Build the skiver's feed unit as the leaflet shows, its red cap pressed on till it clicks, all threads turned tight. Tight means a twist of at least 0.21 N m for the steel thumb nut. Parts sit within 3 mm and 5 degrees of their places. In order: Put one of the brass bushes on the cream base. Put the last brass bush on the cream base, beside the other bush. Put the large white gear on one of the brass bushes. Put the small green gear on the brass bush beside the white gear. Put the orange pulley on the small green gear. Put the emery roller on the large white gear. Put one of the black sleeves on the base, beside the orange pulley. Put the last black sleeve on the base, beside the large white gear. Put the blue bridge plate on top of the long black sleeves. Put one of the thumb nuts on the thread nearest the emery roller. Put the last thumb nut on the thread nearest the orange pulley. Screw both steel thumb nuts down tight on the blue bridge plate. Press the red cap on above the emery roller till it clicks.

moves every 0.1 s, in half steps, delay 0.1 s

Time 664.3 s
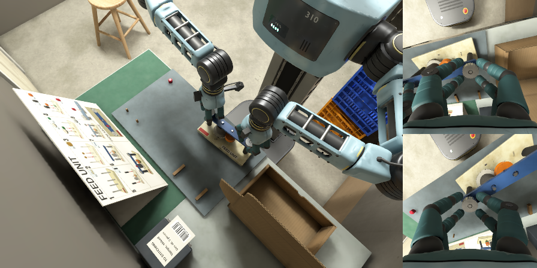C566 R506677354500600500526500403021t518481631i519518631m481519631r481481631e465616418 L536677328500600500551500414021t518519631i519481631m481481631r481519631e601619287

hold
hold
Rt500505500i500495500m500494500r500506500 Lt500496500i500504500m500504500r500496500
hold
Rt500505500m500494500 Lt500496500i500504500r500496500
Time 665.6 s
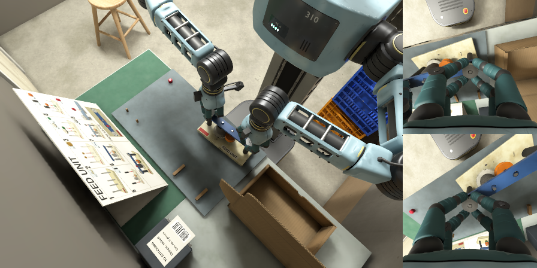C566 R506677354500600500526500403003t519489631i519509632m481510632r481492632e465616418 L536677328500600500551500414005t518512631i519491631m481490631r481510631e601619287

Rt500510496i500488493m500485493r500514493 Lt500499500i500502499m500501500r500498499
Rt500509496i500487493m500485493r500514493 Lt500495499i500506497m500505498r500493497
Lt500492497i500511494m500509495r500488494
R501498501500508500500 L501500501500508500500t500492496i500513493m500512494r500486493
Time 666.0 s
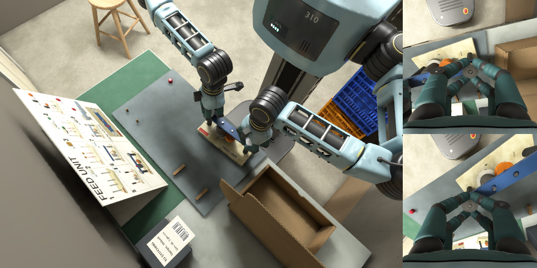C566 R506678354500600500526500403000t519493630i519507630m481507631r481494631e465616418 L536677327500600500551500414002t518511631i519492631m481492631r481509631e601619287

R503498503500548500500 L501498501500548500500t500496498i500509496m500507497r500491496
R503498503500594500500 L501498501500594500500t500496498i500509496m500508497r500491496
R503498503500630500500 L501498501500632500500t500496499m500507497
R503498503500646500500 L501498501500648500500i500510496m500508497r500490496
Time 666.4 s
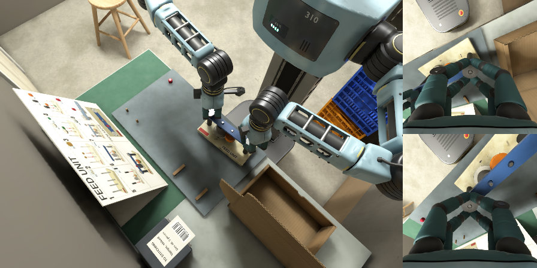C566 R506678354500600500496500400000t519495629i519505630m481507631r481494631e465617418 L536677327500600500522500403000t519509630i519493630m481493630r481507631e601619287

R503498503500650500500e500500500 L501498501500652500500t500495498i500511495m500509496r500489495e497492500
R501496501499652499500 L500498503500654500500t499494497i500513494m500511495r500488494
R501496501499652499500 L500498503500654500500r500487494
R501496501499654499500 L500498503500654500500
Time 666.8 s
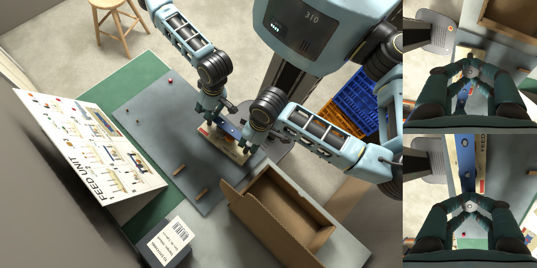C566 R506678354500600500422500437000t519495629i519505630m481507631r481494631e465617417 L536677327500600500441500419000t519508630i519493631m481494630r481507631e601619287

R503496503500654500500 L500498503500654500500t500495498e499490499
R503496503500654500500 L500498503499654501500m500512494
R503498503499652501500 L500498503499654501500m500511495r500488495
R501496501499652501500 L500498503501654501500
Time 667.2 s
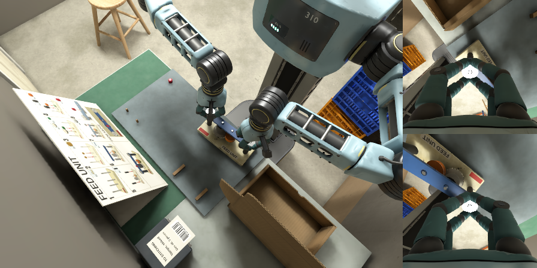C566 R506678354500600501402500518000t519496629i519506630m481507631r481494631e465618418 L537678327500600500400500493000t519508630i519493631m481493630r481507631e601617287

R501496501499652501500 L500498503500654500500
R501496501500654500500 L500498503500654500500
R501496501500654500500e500502500 L500498503500654500500e497490500
R501496501500652500500 L500498503500654500500
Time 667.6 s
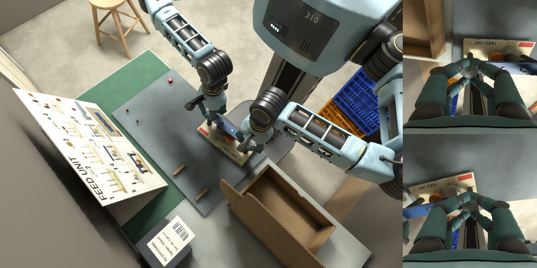C566 R506678354500600500460500592000t519496629i519505630m481507631r481494631e465620418 L537678327500600500439500579000t519508630i519493631m481493630r481507631e601617287

R501496501499652501500 L500498503500654500500
R501496501499652501500 L499498504501654501500m501512494
R501496501499654501500 L499498504501654501500
R501496501500654500500 L499498504500654500500
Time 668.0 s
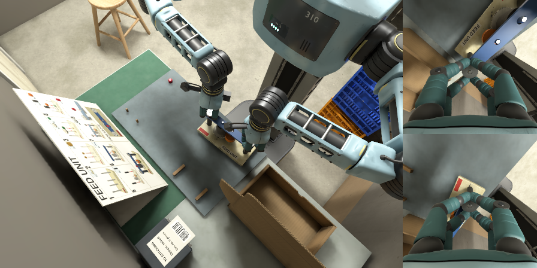C566 R506678354500600500533500594000t519496629i519505630m481507631r481494631e465621418 L537678327500600500510500600000t519508630i519493631m481493630r481507631e601616287

R501496501500652500500 L499496504500656500500e494490500
R501496501500652500500 L499496504500656500500
R501496501500652500500e500504500 L500496506500654500500
R501496501500654500500 L502496504500654500500
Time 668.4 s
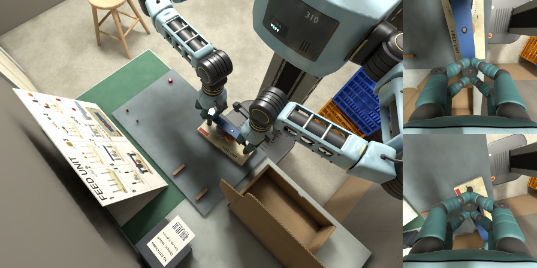C566 R507678354500600500597500526000t519495629i519505630m481507631r481494631e466623418 L536678327500600500588500547000t519508630i519494630m481494630r481507631e600615287

R501496501500652500500 L502498504500654500500
R501496501500644500500 L502498504500646500500
R500496503500604500500 L502496504500606500500
R500496503500560500500 L502496504500560500500
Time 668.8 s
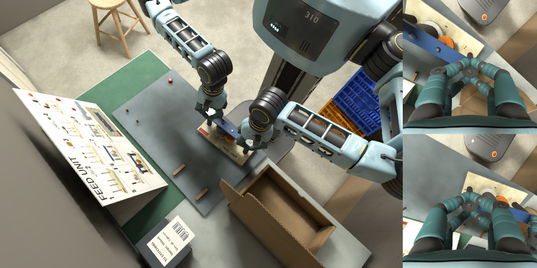C566 R507678354500600500589500455000t519495629i519505630m481507631r481494631e466624418 L536678327500600500597500475000t519508630i519494630m481494630r481507631e601615287

hold
hold
hold
hold
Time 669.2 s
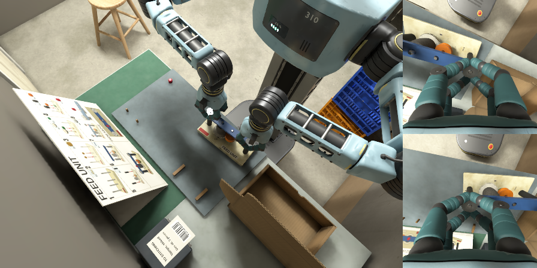C566 R507678354500600500580500440000t519495629i519505630m481507631r481494631e466625418 L536678327500600500591500459000t519508630i519494630m481494630r481507631e600615287

R501492501t499503499i500493496m500490495r500510495 L503494503i500510495m500509496r500489494
R501488501t499496500i500501499m500498498r500501498 L503490503t499502500i500501498m500500499r500498497
Rt499489502i500510501m500508500r500491500 Lt499508501i500491500m500491500r500508499
R502488504500492500500t499487501i500513501m500512500r500488500 L502490504500492500500t499510501i500489500m500488501r500511500
R502492504500452500500t499488501i500513501m500512500r500487500 L500494503500452500500t500509501i500488501m500488501r500511501
R500498503500404500500i500508501m500508501 L500500503500404500500i500493501m500493501e499500499
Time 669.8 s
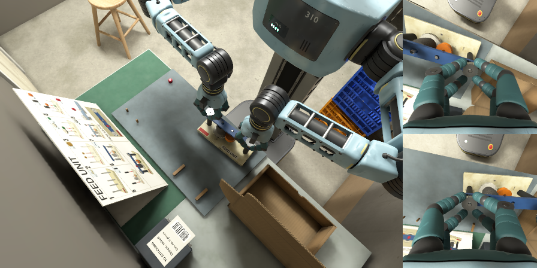C566 R507676354500600500582500442014t519484631i519515631m481514631r481486631e466624418 L536676328500600500592500461014t518516631i519486631m481486631r481515631e601614287

R500502500500368500500t500498500i500503500m500503500r500497500 L500502500500368500500t500501500i500497500m500497500r500503500
R500502500500354500500t500501500i500499500 L500500500500352500500
R503502503500350500500i500499500 L501500501500348500500
R503500503500348500500 L503500503500346500500e501500499
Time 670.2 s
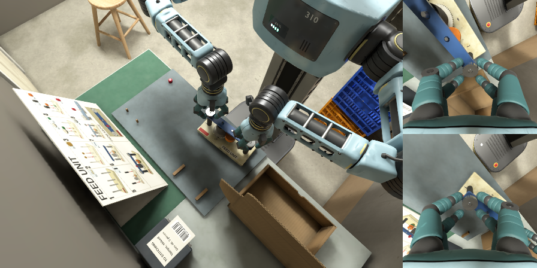C566 R506677354500600500600500509022t518481631i519519631m481519631r481481631e466623418 L536677327500600500595500531021t519519631i519481631m481481631r481519631e600614287

R503500503499346501500e499484499 L503500503500346500500
R500498503499346501500 L501500501500346500500
R500500503499346501500 L501500501500346500500
R500500503500348500500 L501500501499346501500
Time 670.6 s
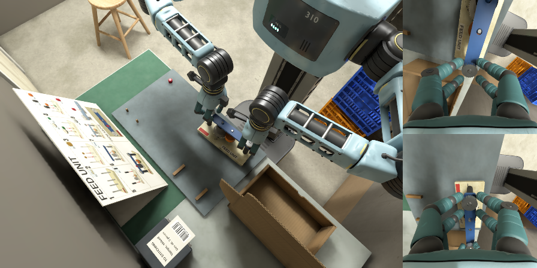C566 R507677354500600500558500582021t518481631i519519631m481519631r481481631e465621418 L536677327500600500538500593021t519519631i519481631m481481631r481519631e600615287

R501500501500348500500 L500500503499344501500
R501500501500348500500 L500500503500346500500m500501500
R501500501500348500500 L500500503500346500500e497500500
R501500501500348500500 L501500501500346500500
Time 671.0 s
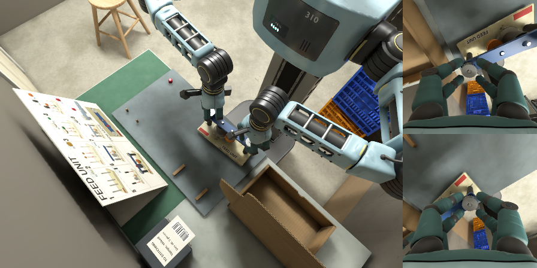C566 R507677354500600500476500597021t518481631i519519631m481519631r481481631e465620418 L536677328500600500453500588021t519519631i519481631m481481631r481519631e601616287

R501500501500348500500 L501500501500346500500
R500500503500346500500 L501498501500346500500
R500500503500346500500e499490501 L501500501500346500500
R500500503500346500500 L501500501500346500500
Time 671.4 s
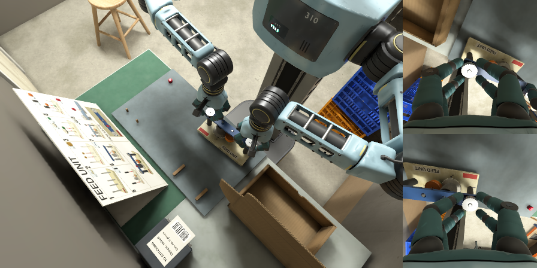C566 R507677354500600500410500544021t518481631i519519631m481519631r481481631e465619418 L536677327500600500402500521021t519519631i519481631m481482631r481519631e601616287

R501498501500348500500 L501500501499346499500
R501500501500348500500 L500500503500346500500
R501500501500348500500 L500500503500346500500
R501500501500348500500 L500500503500346500500e496504502
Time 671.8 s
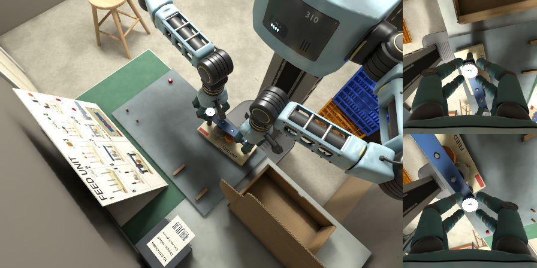C566 R507677354500600500408500460021t518481631i519519631m481519631r481481631e465618418 L536677327500600500421500439021t519519631i519481631m481482631r481519631e601617287

R501500501500348500500 L501500501500346500500
R501500501500346500500 L501500501500346500500
R500500503500346500500 L501500501500346500500
R500500503500354500500 L501500501500354500500e500506500
